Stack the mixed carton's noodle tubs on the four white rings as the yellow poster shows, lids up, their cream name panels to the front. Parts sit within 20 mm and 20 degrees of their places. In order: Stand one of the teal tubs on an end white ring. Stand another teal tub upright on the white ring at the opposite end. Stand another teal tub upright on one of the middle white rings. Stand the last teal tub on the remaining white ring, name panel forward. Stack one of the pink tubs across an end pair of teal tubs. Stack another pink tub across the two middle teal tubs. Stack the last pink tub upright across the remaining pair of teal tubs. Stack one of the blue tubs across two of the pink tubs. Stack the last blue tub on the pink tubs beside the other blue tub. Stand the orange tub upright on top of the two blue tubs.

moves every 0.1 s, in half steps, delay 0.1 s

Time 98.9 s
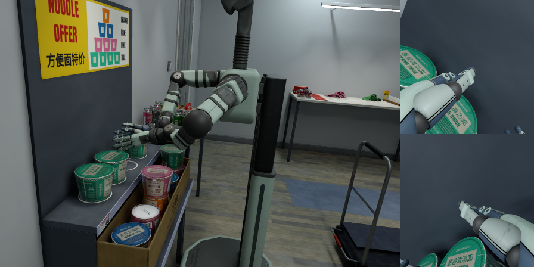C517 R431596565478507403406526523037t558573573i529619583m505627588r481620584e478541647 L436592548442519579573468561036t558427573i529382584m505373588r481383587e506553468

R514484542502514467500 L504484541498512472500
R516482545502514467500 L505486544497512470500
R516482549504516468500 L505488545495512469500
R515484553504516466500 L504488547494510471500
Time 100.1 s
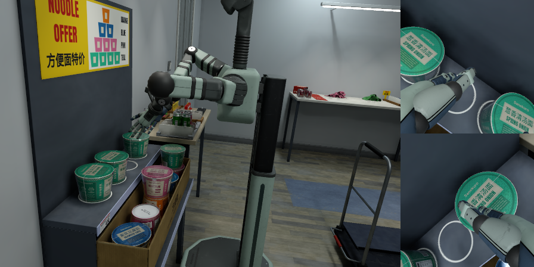C517 R446590602459536416462577551037t558573573i529619584m505627588r481620584e493509675 L444587587484549586558434548036t558427573i529382584m505373588r481383587e474529494

R558532578502518473500 L549536584493514483500
R561536575500520473500 L553542581495516484500
R565538574500520473500 L557542580494518486500
R566536571500522473500 L558542576495518484500
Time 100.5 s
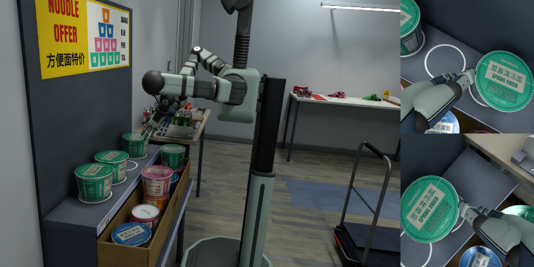C517 R458598619456545422486582555037t558573573i529619584m505627588r481620584e501508686 L455596605500554584555430545036t558427573i529382584m505373588r481383587e466530514

R565534568501522471500e541514542 L555540573495518484500e489528576
R562534565501522471500 L552538570495520482500e493532571
R557532559500522473500 L547536565495520482500e498528566
R545524545501518477500 L537528549496516486500e499520550
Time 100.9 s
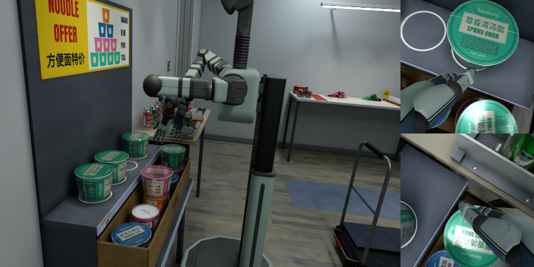C517 R472606634454554429513583555037t558573573i529619584m505627588r481620584e510511695 L468605622519556580551424541036t558427573i529382584m505373588r481383587e463536531

R531516528501512484500 L526518531499512491500e503518532
R515506511500506492500 L515508513499506496500e501508517
L506502502
hold
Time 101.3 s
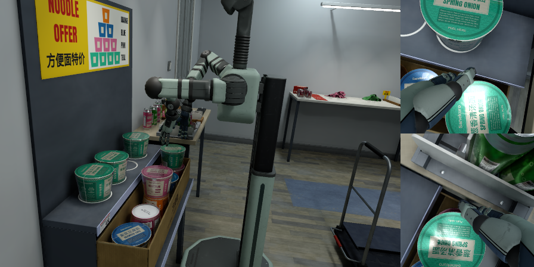C517 R477609640454558433526581553037t558573573i529619584m505627588r481620584e515513699 L473609628528557577550422539036t558427573i529382584m505373588r481383587e463539540

R501498498
hold
hold
L501500496
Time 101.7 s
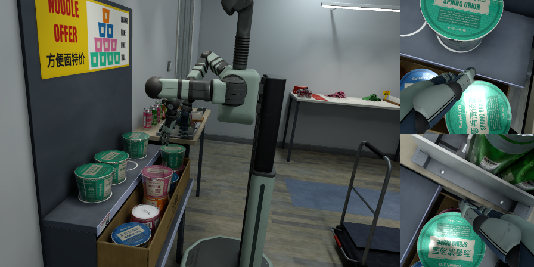C517 R477609640454558433525581553037t558573573i529619584m505627588r481620584e516513699 L473608628528557577550422539036t558427573i529382584m505373588r481383587e464539540

R501498496 L500500494
hold
hold
hold
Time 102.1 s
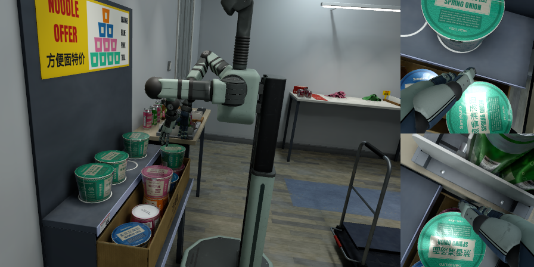C517 R477609640454558433525581553037t558573573i529619584m505627588r481620584e516513699 L472609627528557578550422539036t558427573i529382584m505373588r481383587e463539539

hold
hold
L503498497
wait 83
R504516493 L502514499
R507534490 L504532499501500498500
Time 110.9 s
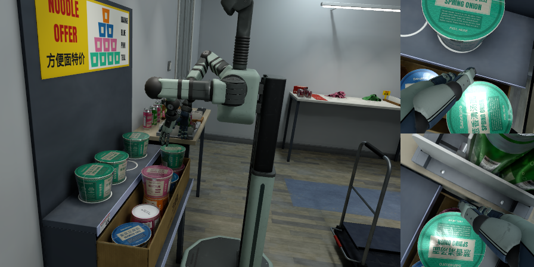C517 R477609640454558433525581553037t558573573i529619584m505627588r481620584e516513699 L473609627528557578550422539036t558427573i529382584m505373588r481383587e463539539

R504552493 L504552499
R501562496 L502562499
R503560497 L504560499
R502550494i500502498m500501498 L504550501i499501501m500501501r500496496
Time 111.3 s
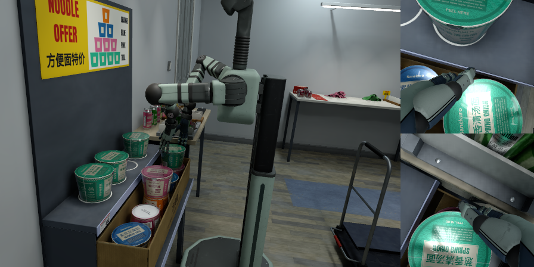C517 R478621639455558433526581553037t558573573i529619584m505627588r481620584e510520698 L473620627529556578549422538036t558427573i529382584m505373588r481383587e464545540

R497530489i500499501m500498502r500497503 L506530506i499504504m500504504r500499499
R495512484i499496504m500495505r501494506 L510512509i499507506m500507507r501503502
R494502486i499493506m500491508r501491508 L510502509i499509507m500510508r501507506
R497498489i499494505m500489509r501489508 L508500507i498512509m500514510r501508506
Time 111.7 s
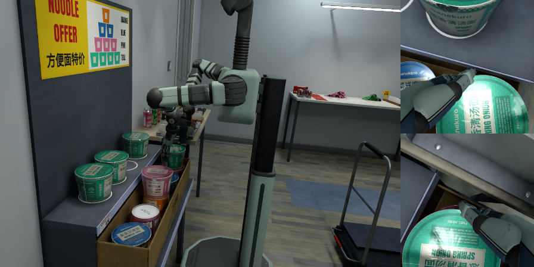C517 R477627637454558433525581553034t558573573i528615587m505624591r482616588e505525695 L474626629529556578549422538032t558427573i528387589m505378593r482384588e465550542

R499496491i501506493m500486510r502486509 L506498506i500500501m500498498r501510508
Ri501506494m500500501r500501499 L506496506502502499500i500499499r501506505
Rt499501500i500504495m500501500 Li500502501m500502502r500501501
R497494491t497502499i500501499m500498501r500501499 L507494504t499499500i499505504m500505504
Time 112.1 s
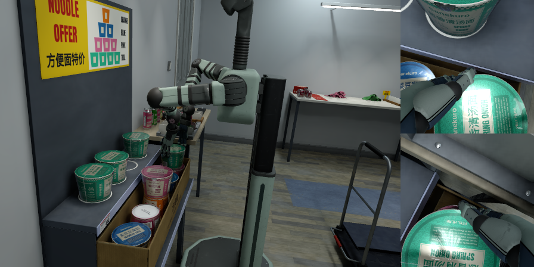C517 R477627637455559433526580554033t558573573i528617585m505621594r482611591e503525694 L474626630528557577550423539032t558427573i528387589m505377592r482388591e465550544

R498488493t495503499i500499501m500494504r501497503 L506486502t497498499i499506505m500507505r500504503e501504496
R498478493t496503499i500497503r501496504 L506478502t496497499i499506505m500506505r501505504
R498474493t496503499r501495504 L506476502t495497499m500505504
R497474495t497502499 L508476502t496497499
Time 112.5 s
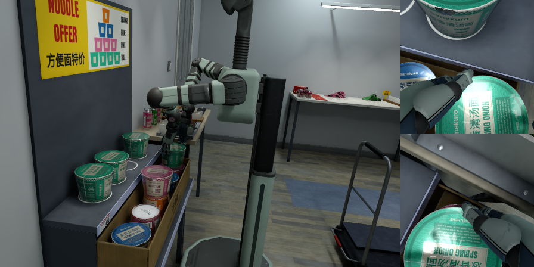C517 R477625636455559433526580554030t554576572i528616586m505623592r482614590e504524694 L474624630528557577550423539026t555424572i528390591m505381595r482390593e465549543

R498482493m500494505 L508484502
R496490493t498501499 Lt498498499
hold
hold
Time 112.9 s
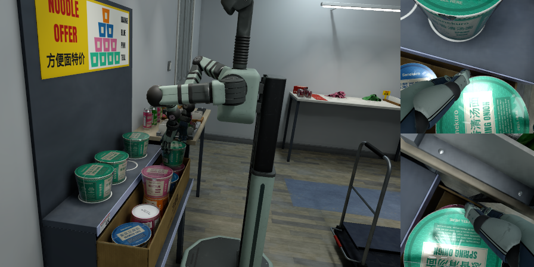C517 R477623637455560433526580554027t551578571i528615587m505622592r482613590e505521694 L474622630528557577550423539023t551422571i528391592m505382596r483390593e465548543

L507496504i498504502
hold
hold
hold
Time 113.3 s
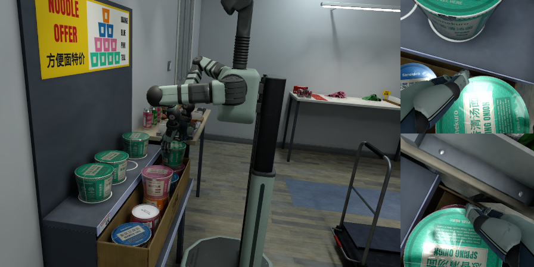C517 R477623637455560433526580554027t550579570i528615587m505622592r482613590e505521694 L474622630528557577550423539022t551421571i527391591m505382596r483390593e465548543

Li499503503
hold
hold
hold
hold
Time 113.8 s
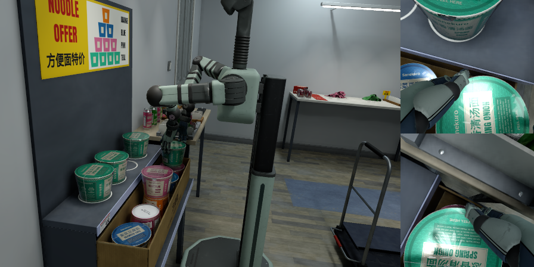C517 R477623637455560433526580554027t550579570i528615587m505622592r482613590e505521694 L474622630528557577550423539023t551421571i527390592m505382596r483390593e465548543

hold
hold
Lr501503502
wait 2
R495474490 L504476501
R490450484497502503500 L499450496502502499500
R481424473497504503500 L488424486504504499500
R473406465498506501500 L480406477504506499500
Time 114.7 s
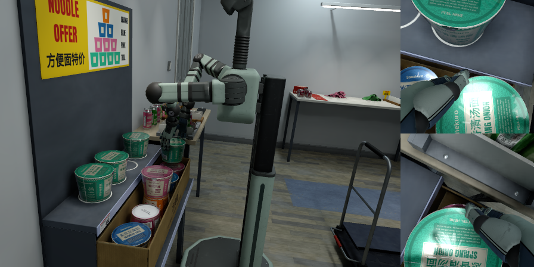C517 R476616636454559434527580554027t550579570i528615587m505622592r482613590e505518694 L473615629529557577550423539023t551421571i527391592m505382596r483390593e464544542

R467396458498508501500 L473396471503508497500
R465396456498508501500e510430467 L472398468503508497500e499444456
R465394456497508503500e516434469 L472396468502510499500e505446456
R465396458499508504500e517438465 L473398471502510499500
